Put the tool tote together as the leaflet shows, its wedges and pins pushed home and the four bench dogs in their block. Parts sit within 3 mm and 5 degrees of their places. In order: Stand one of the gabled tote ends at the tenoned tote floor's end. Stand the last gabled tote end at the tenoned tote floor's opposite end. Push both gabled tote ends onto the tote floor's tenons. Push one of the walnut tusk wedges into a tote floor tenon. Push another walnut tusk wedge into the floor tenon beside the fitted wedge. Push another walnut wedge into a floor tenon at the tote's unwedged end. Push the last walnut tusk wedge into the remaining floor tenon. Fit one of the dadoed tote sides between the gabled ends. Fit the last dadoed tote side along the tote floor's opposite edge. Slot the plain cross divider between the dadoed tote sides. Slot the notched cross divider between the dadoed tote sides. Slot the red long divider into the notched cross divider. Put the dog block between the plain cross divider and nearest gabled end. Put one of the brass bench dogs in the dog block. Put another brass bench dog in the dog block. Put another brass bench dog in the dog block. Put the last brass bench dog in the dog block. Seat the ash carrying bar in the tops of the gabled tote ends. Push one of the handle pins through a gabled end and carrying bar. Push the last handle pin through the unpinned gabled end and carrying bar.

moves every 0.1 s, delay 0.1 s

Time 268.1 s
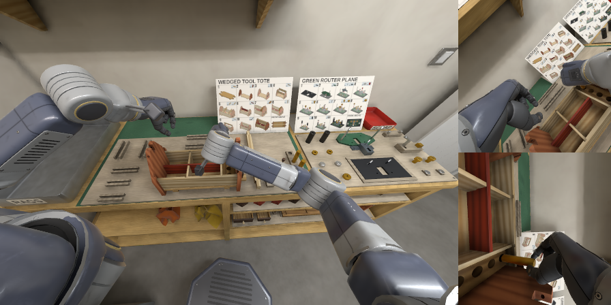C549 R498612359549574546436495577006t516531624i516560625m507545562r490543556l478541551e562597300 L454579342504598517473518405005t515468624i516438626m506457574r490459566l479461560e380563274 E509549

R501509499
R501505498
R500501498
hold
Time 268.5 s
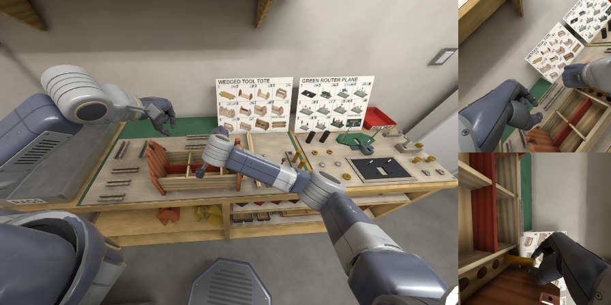C549 R498615359550574545436496577006t516531624i516560625m507545562r490543556l478541551e563598299 L454580342505598517473518405005t515468624i516438626m506457574r490459566l479461560e380563274 E509549

hold
R501504499
R501510499
R501513499501500500500
R501512498
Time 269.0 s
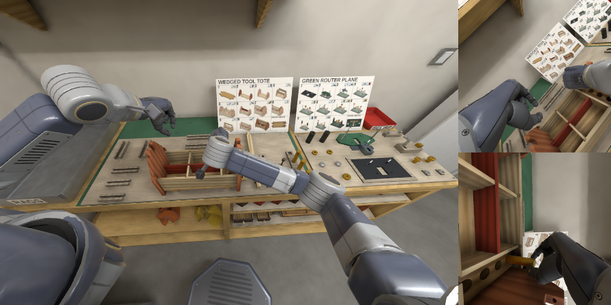C549 R498618360549574546436496577006t516531624i516560625m507545562r490543556l478541551e563599299 L454579342505598517473518405005t515468624i516438626m506457574r490459566l479461560e380563274 E509549

R501507498
hold
hold
R501500499t501510497i502490497
Rt500504499i500497499
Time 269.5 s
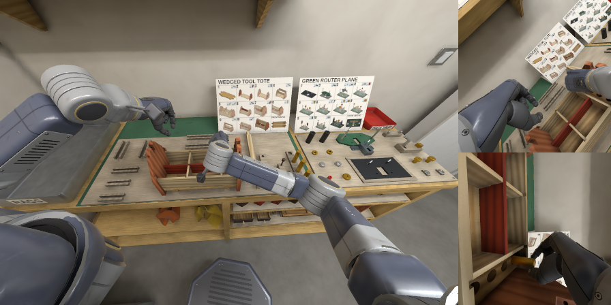C549 R498621360549574546436495577006t515531624i516560625m507545562r490543556l478541551e563601297 L454579342505598517473518405005t515468624i516438626m506457574r490459566l479461560e380563274 E509549

Rt500499500i500501500
Rt500498500i499502500
Rt500497500i500503500
Rt500496500i499504500
Ri500504500m500500501
Rt500499500i500504500m500500502r500499502l501498503
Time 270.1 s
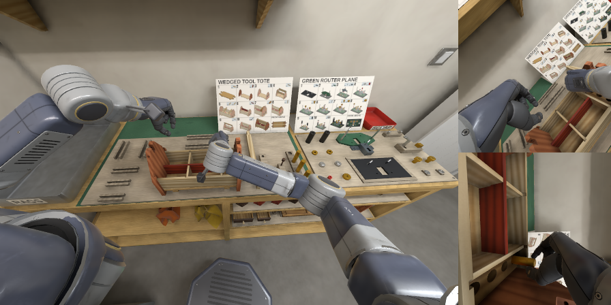C549 R498621360549574546436495577012t515527624i515563626m507545562r490543556l478541551e563601297 L454580342505598517473518405005t515468624i516438626m506457574r490459566l479461560e380563274 E509549

Rm500499507r500498506l501498505
Rr500499504l500499504
R501497499m499499504r500497504l500500502
R501487499m499500502r500499505l500500502
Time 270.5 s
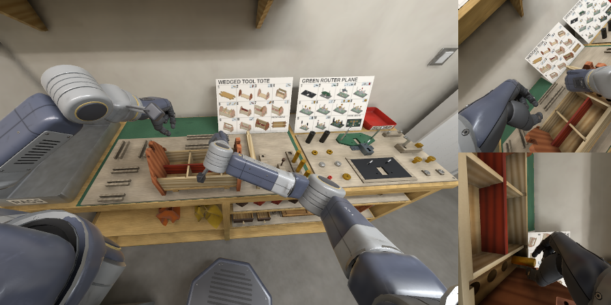C549 R498621360549574546436495577015t515526624i515567626m507544568r490541560l479539555e563601297 L454579342505598517473518405005t515468624i516438626m506457574r490459566l479461560e380563274 E509549

R501475500t500497500i500503500m499500502
R499463507m500500502
R498457514m500500502r500500502l501500502e491473515
R498456522m500500502e490469515
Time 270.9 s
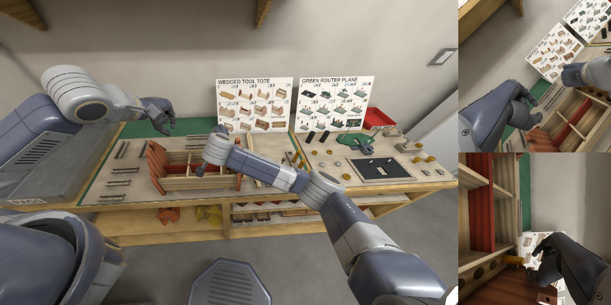C549 R498612361549574546436495577017t515524624i515570626m506544570r490540565l478539557e562597300 L454579342504598517473518405005t515468624i516438626m506457574r490459566l479461560e380563274 E509549

R500460527500501501500m500500502e489470513
R510470523500504501500m500500502l500500501e496479508
R523481515500506500500m500500502
R539493507500510500500
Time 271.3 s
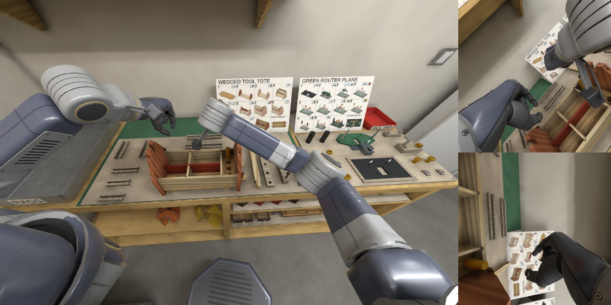C549 R498595371550574544438495578019t515524624i515571626m506544573r490540566l479539559e558585305 L454580342505598517473518405005t515468624i516438626m506457574r490459566l479461560e380563274 E509549

R550500502501513500500
R553503501501514500500
R553504501500514500500
R552506500500514500500e523505493
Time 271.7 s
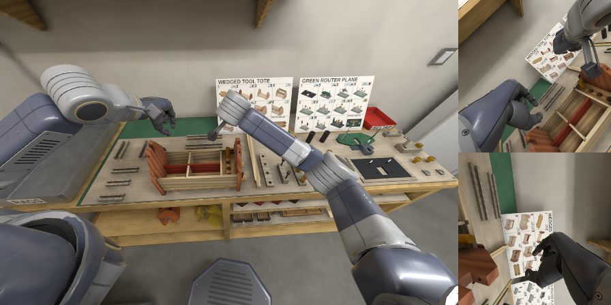C549 R518594374557574535453495588019t515524624i515571626m506543574r490540566l478539559e567587304 L454579342504598517473518405005t515468624i516438626m506457574r490459566l479461560e380563274 E509549

R551509499500514500500e524506491
R549515497500514500500e522510489
R547521495500513500500
R545526493500513500500
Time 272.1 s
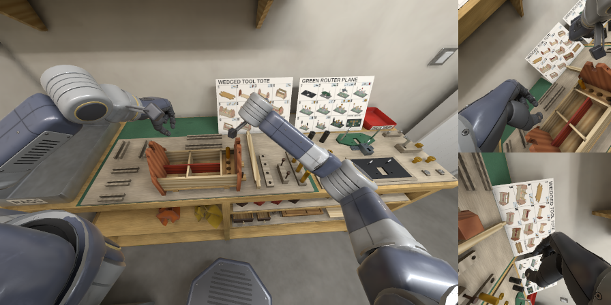C549 R540599374563574522472495596019t515524624i515571626m506543574r490540566l478539559e577590300 L454580342505598517473518405005t515468624i516438626m506457574r490459566l479461560e380563274 E509549

R544528491500513499500
R542530491500512499500
R541530491500512500500e516516481
R541529491500512500500e514514482
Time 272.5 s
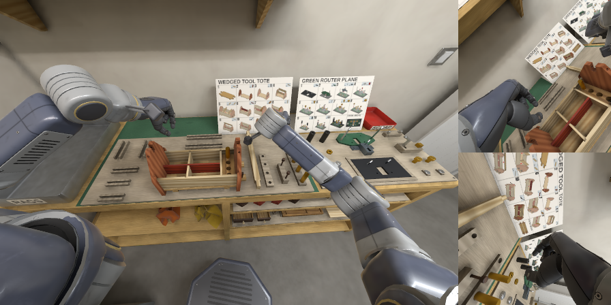C549 R560611370566574510491495599019t515524624i515571626m506543574r490540566l478539559e585599292 L454579342505598517473518405005t515468624i516438626m506457574r490459566l479461560e379563274 E509549

R538528492500511500500e511513483
R530522493501509500500e508510487
R521514495501506500500
R511507497500503500500
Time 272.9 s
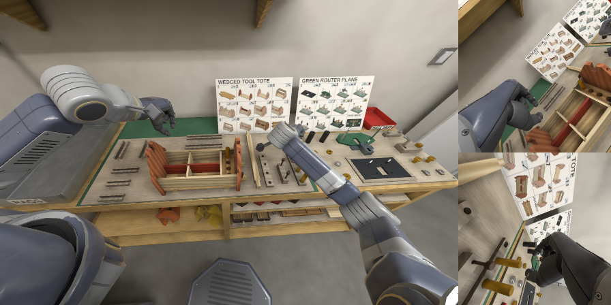C549 R575623367567574499508494600019t515524624i515571626m506543574r490540566l478539559e590604285 L454579342504598517473518405005t515468624i516438626m506457574r490459566l479461560e379563274 E509549

hold
hold
hold
hold
R500508498
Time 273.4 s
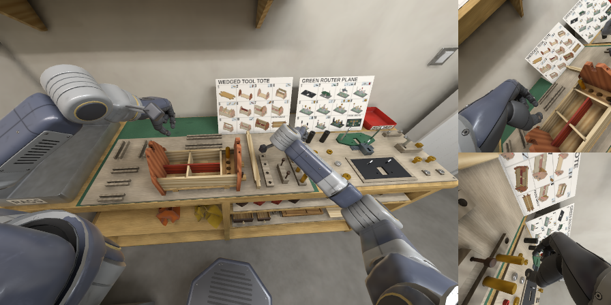C549 R578625366567574497510494599019t515524624i515571626m506543574r490540566l478539559e591605283 L454579342505598517473518405005t515468624i516438626m506457574r490459566l479461560e379563274 E509549

R500516498
R500518498
R500514498
R500508498
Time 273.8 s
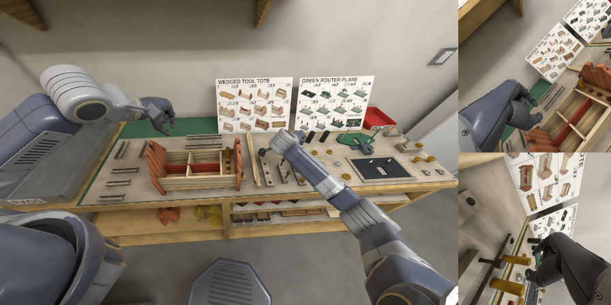C549 R578630366567574497510494599019t515524624i515571626m506543574r490540566l478539559e590607282 L454579342504598517473518405005t515468624i516438626m506457574r490459566l479461560e379563274 E509549

R501503499
R501500499
Rt500504500i500495500
Ri500494500
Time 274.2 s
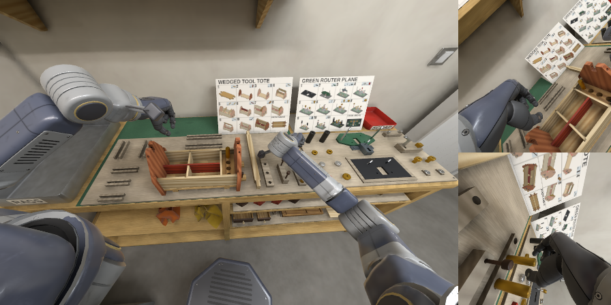C549 R578633366567574497510494599019t515524624i515571626m506543574r490540566l478539559e590608281 L454579342504598517473518405005t515468624i516438626m506457574r490459566l479461560e379563274 E509549

Rt500504500i500494500
Rt500504500i500494500
Ri500494500
Rt500503500i501494500
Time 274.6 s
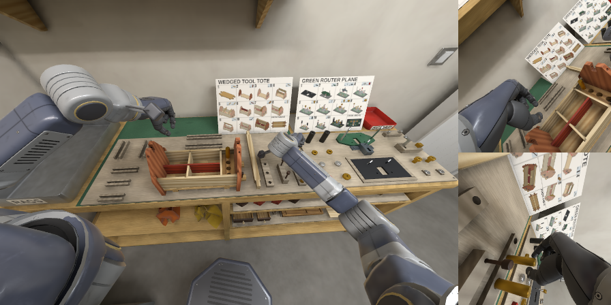C549 R578633366567574497510494599011t515528624i515564626m506543574r490540566l478539559e590608281 L454579342504598517473518405005t515468624i516438626m506457574r490459566l479461560e379563274 E509549

Rt500503500i501493499
Rt500501500i500496499
Rt501507498i501492497m500500499r500501498l501500499
Rt501513496i502488495m500500497r500500497l501500497
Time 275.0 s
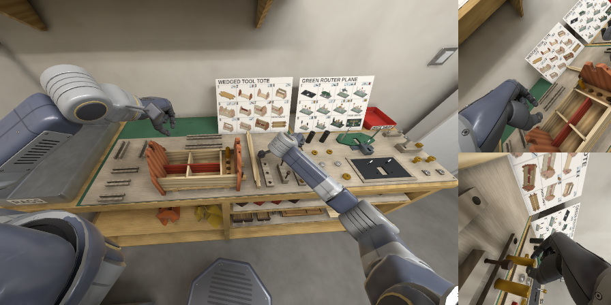C549 R578633366567574497510494599008t515529625i516560626m506544574r490540566l478539559e590608281 L454579342504598517473518405005t515468624i516438626m506457574r490459566l479461560e379563274 E509549

Rt501515495i502486495
Rt501515496m500500497r500500497
Rm500500497r500500497l501500498
Rm500500497l501501498
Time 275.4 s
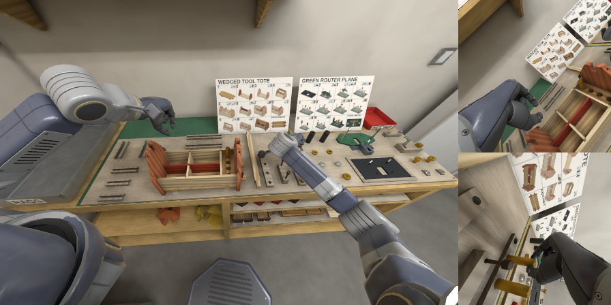C549 R578633366567574497510494599006t515531624i516559625m506544571r490540563l479539556e590608281 L454579342504598517473518405005t515468624i516438626m506457574r490459566l479461560e379563274 E509549

Rm500500497r500500497l500500498
R500497499m500500497l500500498
R501487499
R501473499m500500497r500501497l500501498
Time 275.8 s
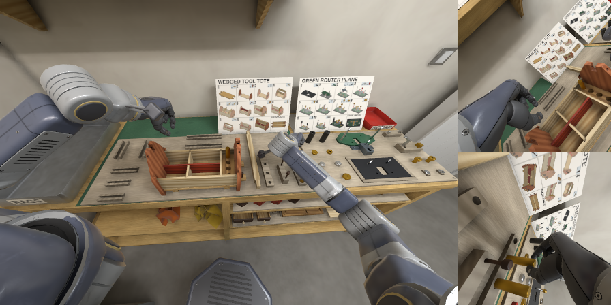C549 R578632366567574497510495599006t516531624i516559625m506544567r490540560l479540554e590608281 L454579342504598517473518405005t515468624i516438626m506457574r490459566l479461560e379563274 E509549

R499460499
R495453500500499500500m500500497e502478517
R483458502500495500500e498478518
R470466504500491500500m500501498r500501499l500501499e492482518
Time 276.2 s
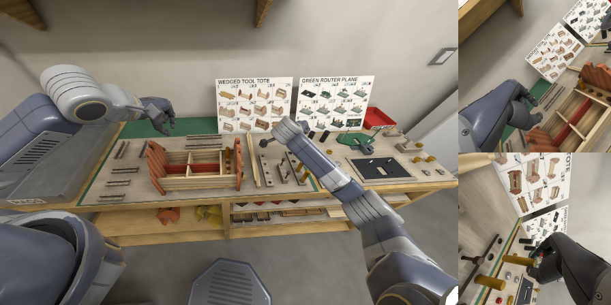C549 R576615366567574499509494599006t516531624i516559625m506544564r490541557l479541552e591602286 L454579342504598517473518405005t515468624i516438626m506457574r490459566l479461560e379563274 E509549

R460472506500488500500e487485518
R455475507500486500500e484485518
R454476508500485500500r499501499
R454477508500485500500
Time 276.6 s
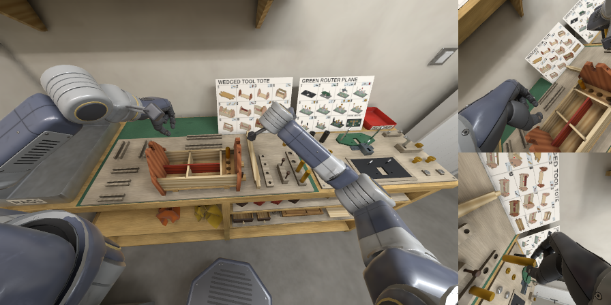C549 R558603370566574511489495599007t516531624i516559625m507545563r490542557l478541551e586595293 L454580342504598517473518405005t515468624i516438626m506457574r490459566l479461560e379563274 E509549

R454477507500485500500
R453478506500485500500
R452482503500486500500e479486513
R451487500500486500500e479488511
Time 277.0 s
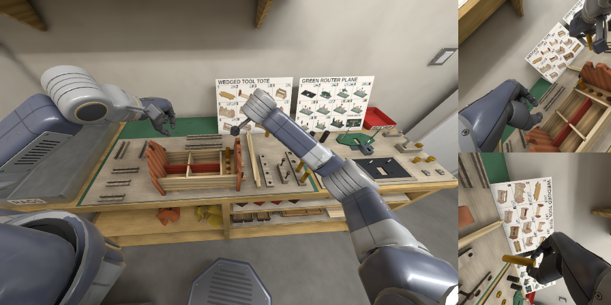C549 R537594374562574525467495594007t516531624i516559625m507545563r490542556l478542551e577589300 L454580342504598517473518405005t515468624i516438626m506457574r490459566l479461560e379563274 E509549

R449492497500486500500e477492509
R449495495501487501500e476494507
R449497494501487501500
R451497492500487500500
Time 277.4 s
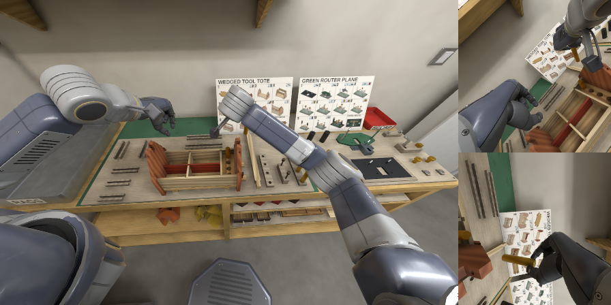C549 R514591374556574538449495586007t516531624i516559625m507545563r490542556l478542551e567585305 L454580342504598517473518405005t515468624i516438626m506457574r490459566l479461560e380563274 E509549

R459498487500489500500
R469499480500492501500
R485501466500495501500
R498503455e506509497 L502499498500500500500
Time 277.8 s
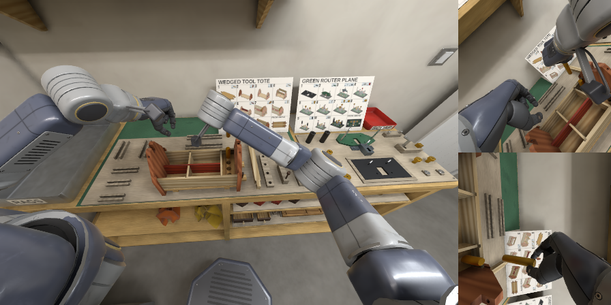C549 R497591367549574545437495577007t516531624i516559625m507545563r490542556l478542551e558584306 L454580342505598517473518405005t515468624i516438626m506457574r490459566l479461560e380563274 E509549

R505509459500500500500
R505516469
R503530483
R501540494
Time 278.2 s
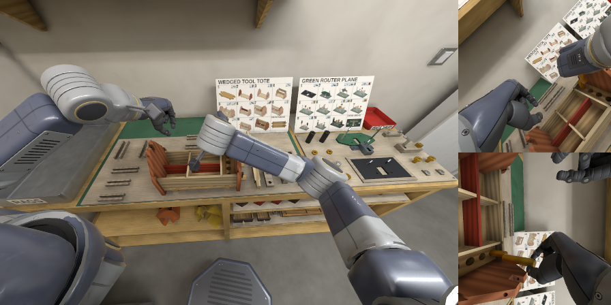C549 R498597352549574546436494576007t516531624i516559625m507545563r490542556l478542551e560589304 L454579342505598517473518405005t515468624i516438626m506457574r490459566l479461560e380563275 E509549

R501536498
R501525499
R501513498
hold
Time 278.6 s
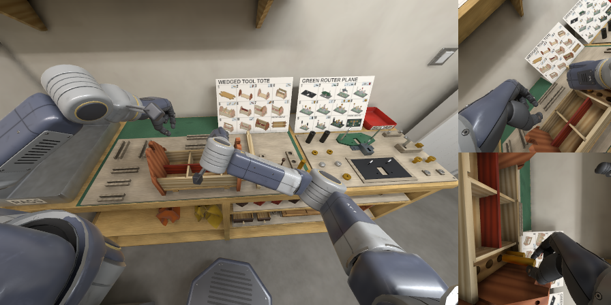C549 R498611351549574545436495577007t516531624i516559625m507545563r490542556l478542551e563598299 L454580342505598517473517405005t515468624i516438626m506457574r490459566l479461560e380563274 E509549

hold
hold
hold
L501499499
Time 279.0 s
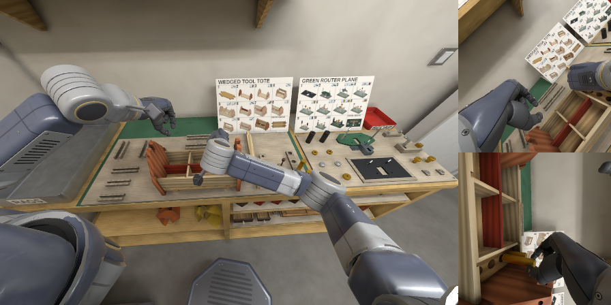C549 R498612351549574545436495577007t516531624i516559625m507545563r490542556l478542551e563599299 L454579342505598517473518405005t515468624i516438626m506457574r490459566l479461560e380563274 E509549

R501498499
R502498499
hold
R501499499
hold
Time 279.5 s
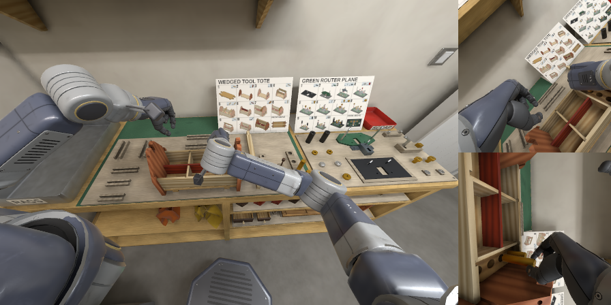C549 R498611351549574545436495577007t516531624i516559625m507545563r490542556l478542551e563599299 L454579342505598517473518405005t515468624i516438626m506457574r490459566l479461560e380563274 E509549

hold
R500501499498500500500
R500504499497500500500
R501507499498500500500e502500500
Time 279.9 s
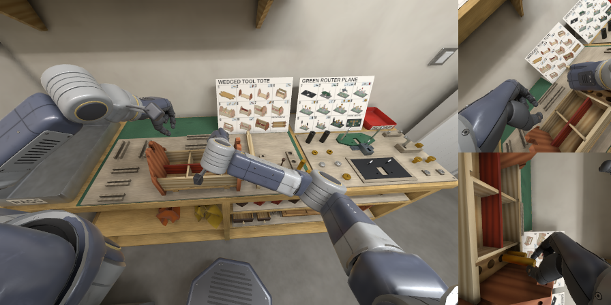C549 R498612352549575545436496577007t516531624i516559625m507545563r490542556l478542551e563599299 L454579342505598517473518405005t515468624i516438626m506457574r490459566l479461560e380563274 E509549

R501509498
R501507498
hold
hold
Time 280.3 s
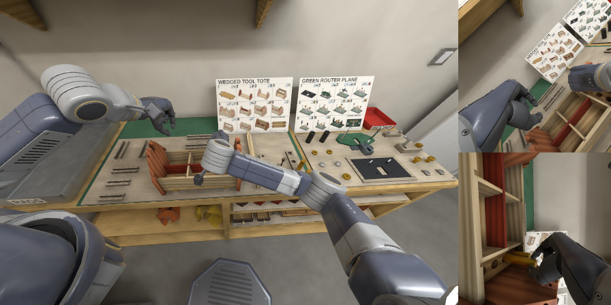C549 R498614352549575544436497577006t513531624i516559625m507545563r490542556l478542551e563599299 L454579342505598517473518405005t515468624i516438626m506457574r490459566l479461560e380563275 E509549

hold
R500501499
R500498498498499499500
R501496498
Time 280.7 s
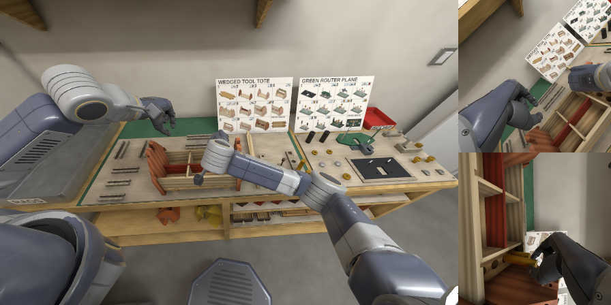C549 R498614352549576543436497577006t513531624i516559625m507545563r490542556l478542551e563599299 L454579342505598517473518405005t515468624i516438626m506457574r490459566l479461560e380563275 E509549

R501494498
R501493498
R500493498500500500500
R500495498
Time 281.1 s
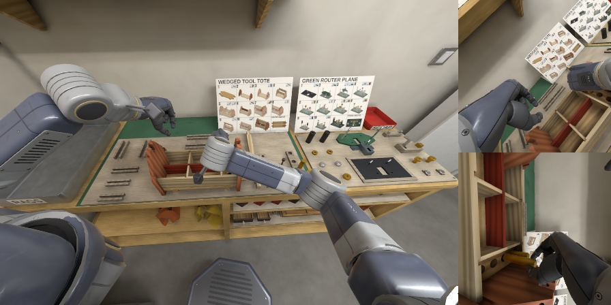C549 R498612351550576543436499576007t515531624i516559625m507545563r490542556l478542551e563598300 L454579342505598517473518405005t515468624i516438626m506457574r490459566l479461560e380563274 E509549

hold
hold
R502501499499501499500
R502503499498501498500t503514495r500501500
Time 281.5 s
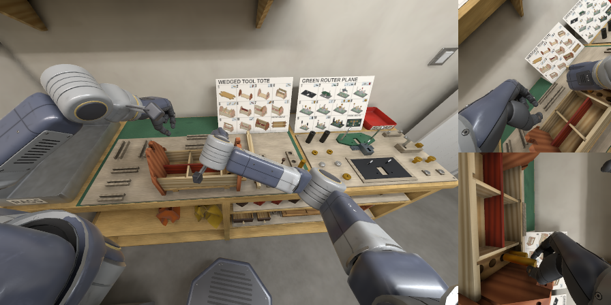C549 R498611351550576542436499576007t515531624i516559625m507545563r490542556l478542551e562597300 L454579342505598517473518405005t515468624i516438626m506457574r490459566l479461560e380563274 E509549

R502506499498500499500
R501509499
R501507499
hold
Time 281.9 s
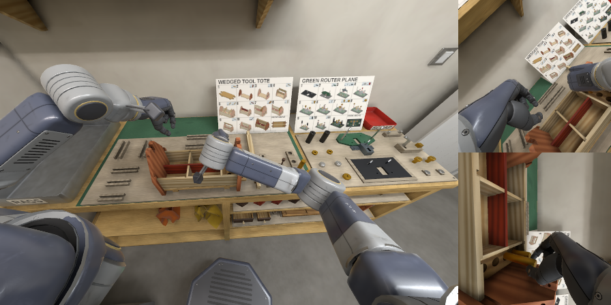C549 R498614352551576540436502577007t515531624i516559625m507545563r490543556l478542551e562598300 L454579342505598517473518405005t515468624i516438626m506457574r490459566l479461560e380563275 E509549

hold
R501503499
hold
R501500498499500499500
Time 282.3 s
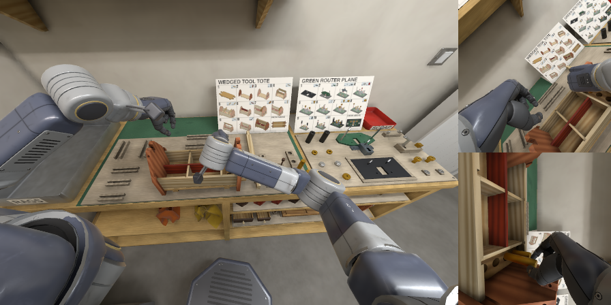C549 R498614352551576541436502577007t515531624i516559625m507545563r490543556l478542551e562598300 L454579342505598517473518405005t515468624i516438626m506457574r490459566l479461560e380563275 E509549

R500498498
R500496499498500499500
R500494499498500498500
R500492498
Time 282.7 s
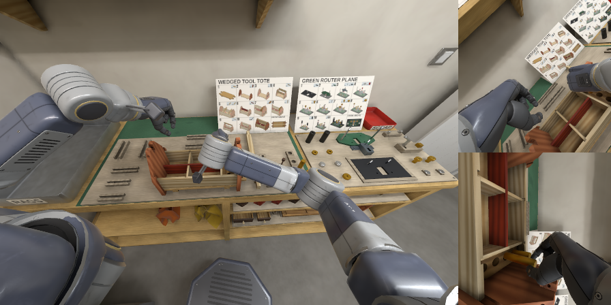C549 R498614351552576539436504577007t516531624i516559625m507545563r490543556l478542551e561597300 L454579342505598517473518405005t515468624i516438626m506457574r490459566l479461560e380563275 E509549

R500492498500500499500
R500495498
hold
hold
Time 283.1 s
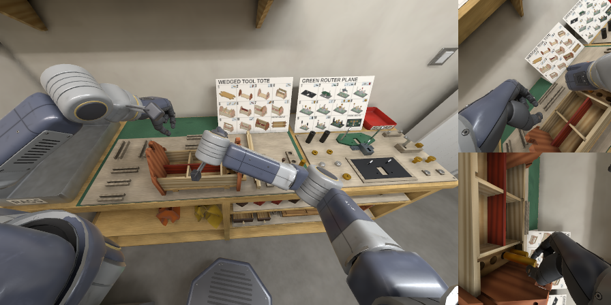C549 R498611351554575539436506577007t516531624i516559625m507545563r490543556l478542551e560595301 L454579342505598517473518405005t515468624i516438626m506457574r490459566l479461560e380563275 E509549

R500499499498500499500
R499500498496500499500
R499504498
R500508499
